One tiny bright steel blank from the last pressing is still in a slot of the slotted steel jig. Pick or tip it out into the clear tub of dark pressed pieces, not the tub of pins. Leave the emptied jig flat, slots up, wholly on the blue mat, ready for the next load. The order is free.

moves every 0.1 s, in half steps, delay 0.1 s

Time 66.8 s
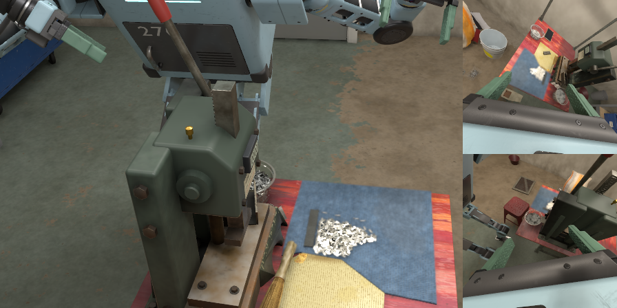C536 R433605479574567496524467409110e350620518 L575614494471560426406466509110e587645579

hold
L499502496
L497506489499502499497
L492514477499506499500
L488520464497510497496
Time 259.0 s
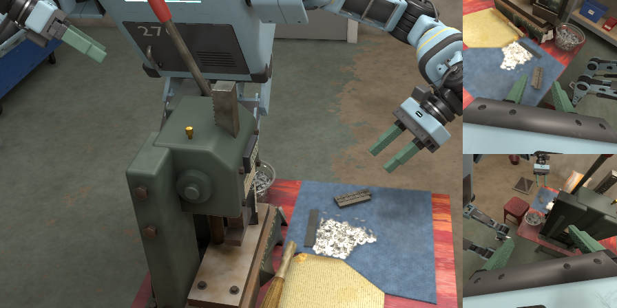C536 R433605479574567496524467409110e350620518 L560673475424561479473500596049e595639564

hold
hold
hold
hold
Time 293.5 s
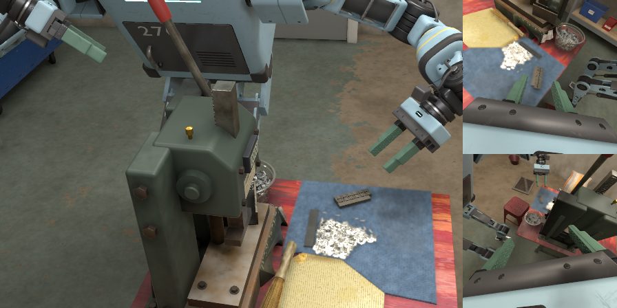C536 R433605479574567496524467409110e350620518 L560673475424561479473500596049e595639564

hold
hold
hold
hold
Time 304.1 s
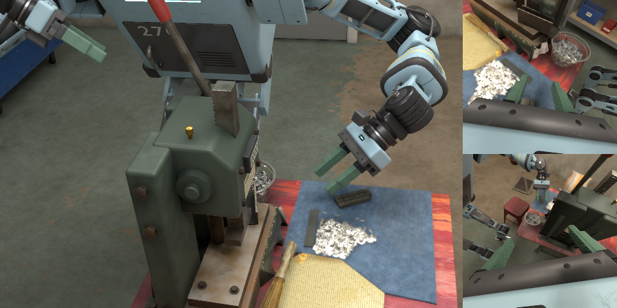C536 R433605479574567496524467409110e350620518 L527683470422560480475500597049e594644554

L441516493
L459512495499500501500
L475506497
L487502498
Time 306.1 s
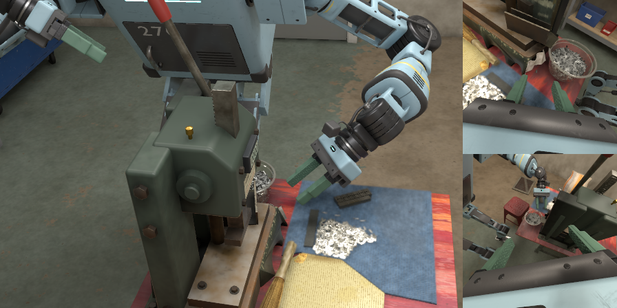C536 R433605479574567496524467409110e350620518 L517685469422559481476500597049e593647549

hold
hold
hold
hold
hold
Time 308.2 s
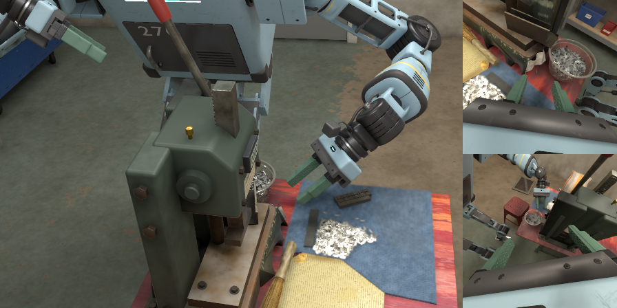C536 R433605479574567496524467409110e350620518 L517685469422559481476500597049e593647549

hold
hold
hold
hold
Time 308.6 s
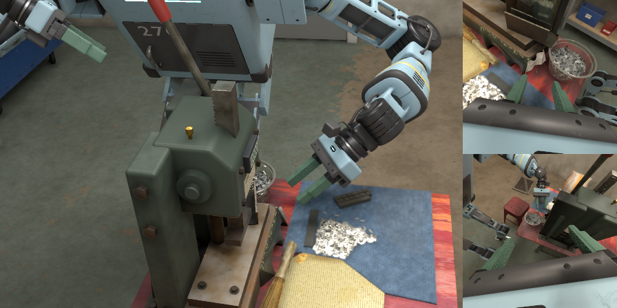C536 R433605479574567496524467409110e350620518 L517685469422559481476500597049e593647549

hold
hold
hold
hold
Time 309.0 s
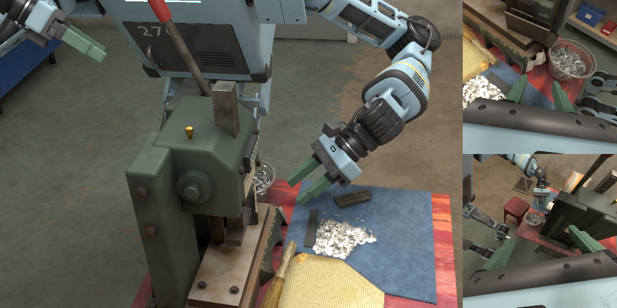C536 R433605479574567496524467409110e350620518 L517685469422559481476500597049e593647549

hold
hold
hold
hold
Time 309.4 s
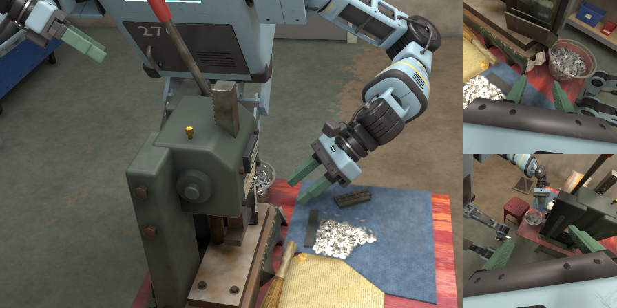C536 R433605479574567496524467409110e350620518 L517685469422559481476500597049e593647549

hold
hold
hold
hold
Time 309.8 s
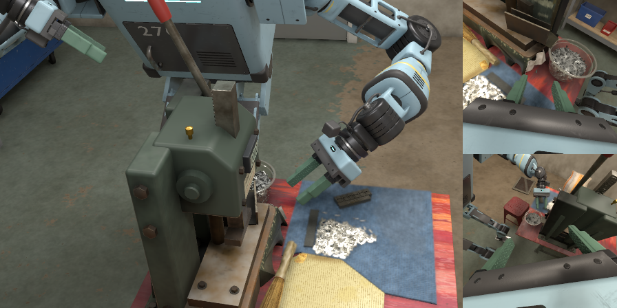C536 R433605479574567496524467409110e350620518 L517685469422559481476500597049e593647549

hold
L496504498500502497496
L492508497502504496483
L486512494502506490500
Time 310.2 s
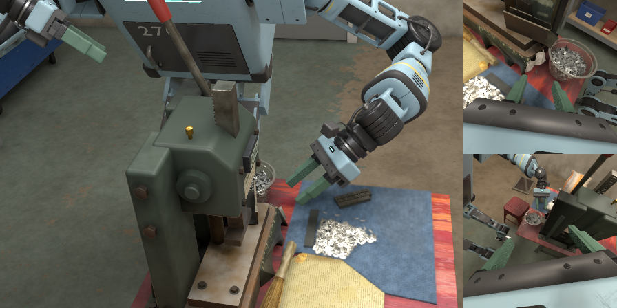C536 R433605479574567496524467409110e350620518 L516686469422560482477500597035e593646548

L480516491502510487485
L478518488503510486500
L479518487503510486495
L485514493500508489500
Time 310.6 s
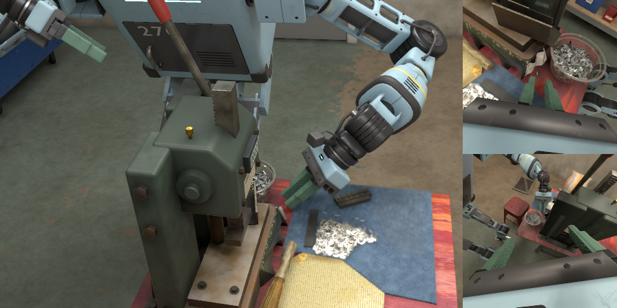C536 R433605479574567496524467409110e350620518 L512690466428568489484500599015e593645537

L490508496500504492500
hold
hold
L500500500
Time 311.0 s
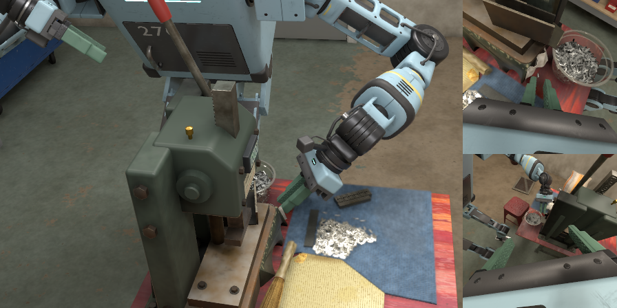C536 R433605479574567496524467409110e350620518 L511691466430571490486500599015e592646535

hold
hold
hold
hold
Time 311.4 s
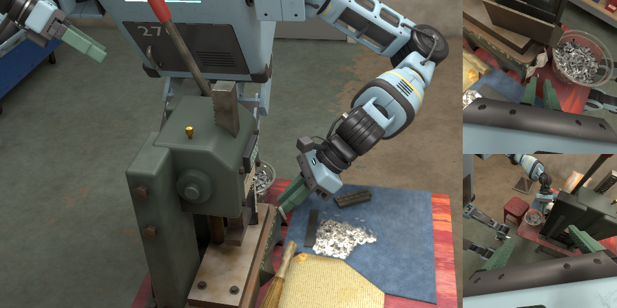C536 R433605479574567496524467409110e350620518 L511691466430571490486500599015e592646535

hold
hold
hold
hold
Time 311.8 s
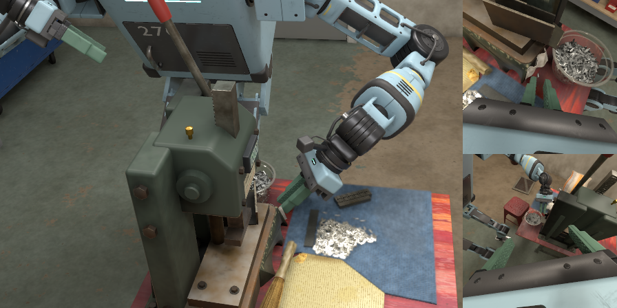C536 R433605479574567496524467409110e350620518 L511691466430571490486500599015e592646535

hold
hold
hold
hold
hold
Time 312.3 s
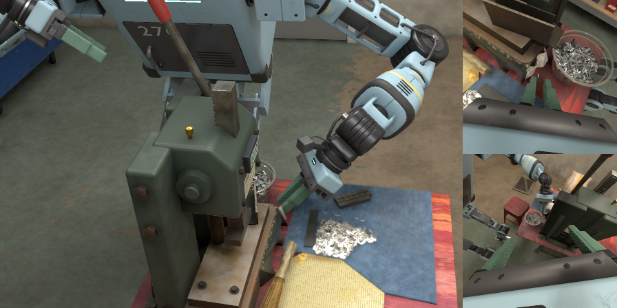C536 R433605479574567496524467409110e350620518 L511691466430571490486500599015e592646535

hold
hold
hold
hold
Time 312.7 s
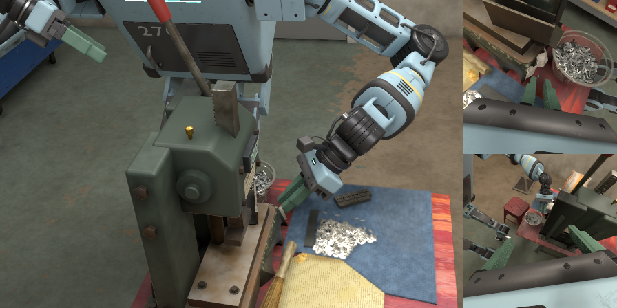C536 R433605479574567496524467409110e350620518 L511691466430571490486500599015e592646535

hold
hold
hold
hold
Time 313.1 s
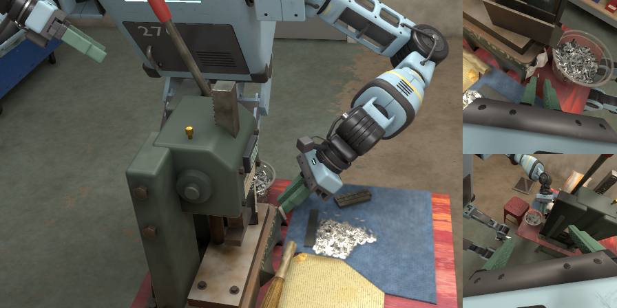C536 R433605479574567496524467409110e350620518 L511691466430571490486500599015e592646535

hold
hold
hold
hold
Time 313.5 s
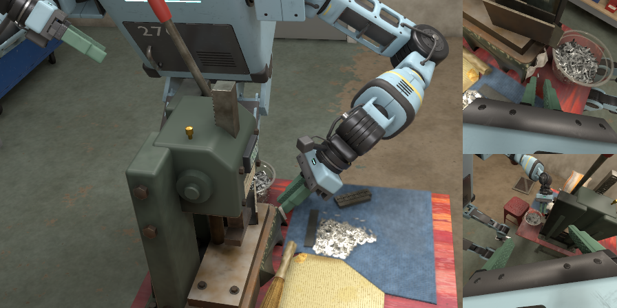C536 R433605479574567496524467409110e350620518 L511691466430571490486500599015e592646535

hold
hold
hold
hold
hold
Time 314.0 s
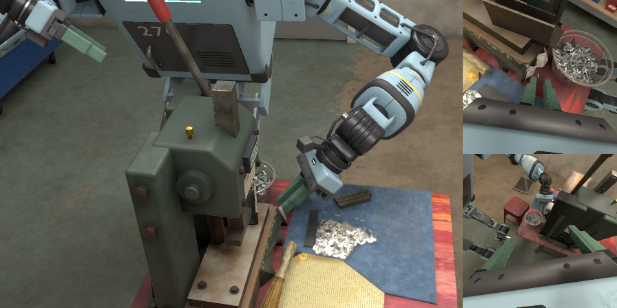C536 R433605479574567496524467409110e350620518 L511691466430571490486500599015e592646535

hold
hold
hold
hold
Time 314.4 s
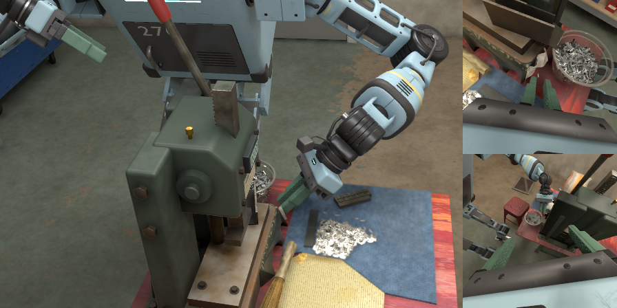C536 R433605479574567496524467409110e350620518 L511691466430571490486500599015e592646535

hold
hold
hold
hold
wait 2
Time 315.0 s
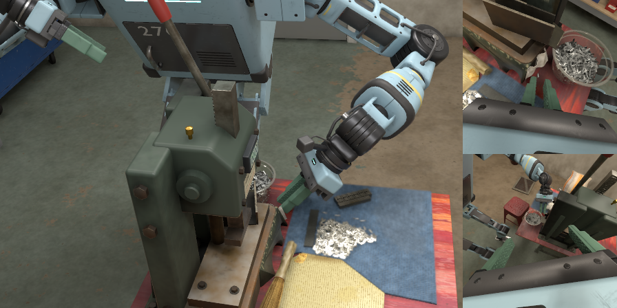C536 R433605479574567496524467409110e350620518 L511691466430571490486500599015e592646535

hold
hold
hold
hold
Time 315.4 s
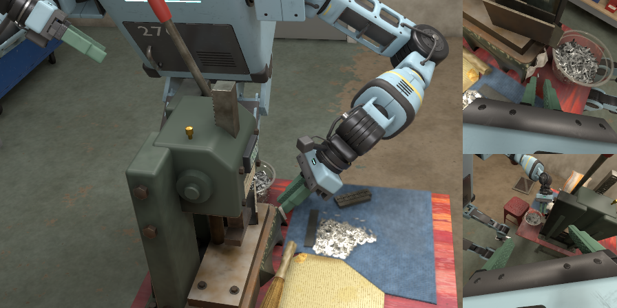C536 R433605479574567496524467409110e350620518 L511691466430571490486500599015e592646535

hold
hold
L499502499
L494502500
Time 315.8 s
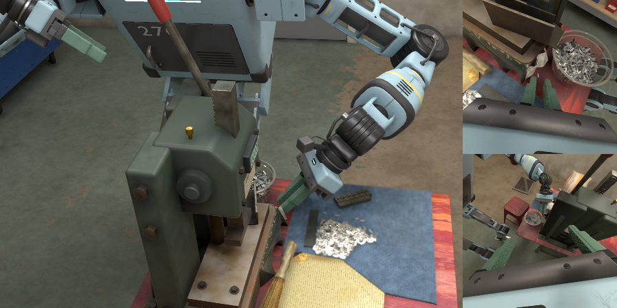C536 R433605479574567496524467409110e350620518 L511691466430571490486500599015e592646535

L489502500500502500500
L489504500
L489504500
L489504500
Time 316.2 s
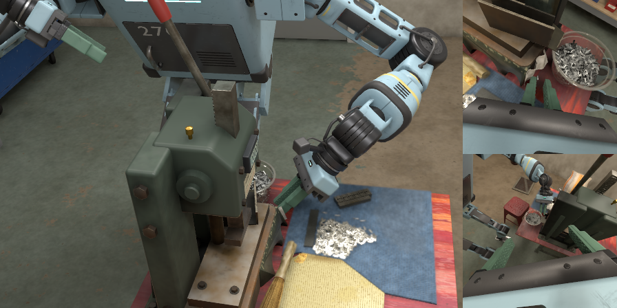C536 R433605479574567496524467409110e350620518 L508692465430571490487500599015e591647533

L489504500
L490504498
L489502497
L487502498
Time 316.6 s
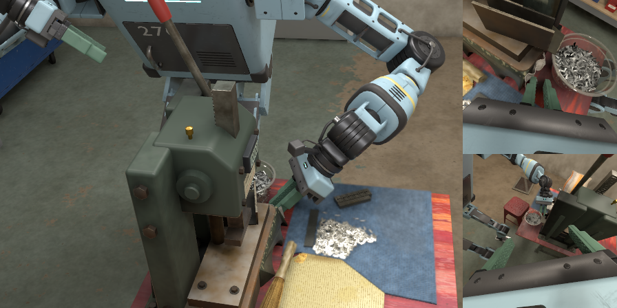C536 R433605479574567496524467409110e350620518 L506693465430571490487500599015e590649532

L489504500
L492502500
L494502500
L497502500
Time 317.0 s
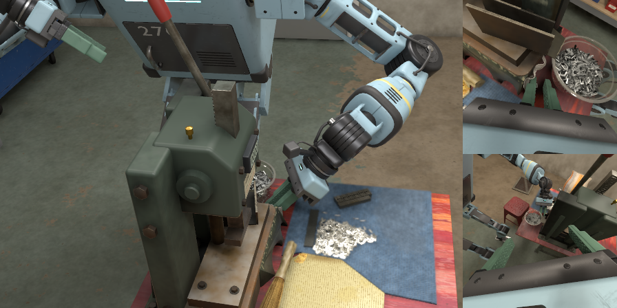C536 R433605479574567496524467409110e350620518 L504693465430571490487500599015e588650532

L499504499
hold
L500502500
hold
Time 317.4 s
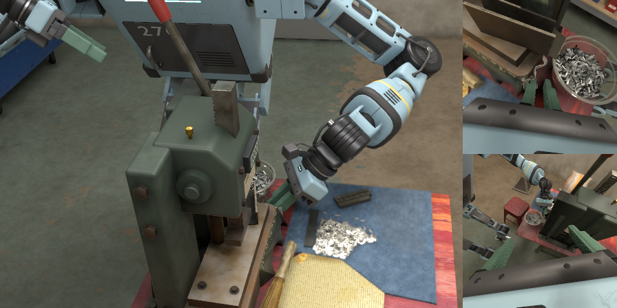C536 R433605479574567496524467409110e350620518 L504694465430571491487500599015e588650531

L500502500
L500504500
hold
L500502500
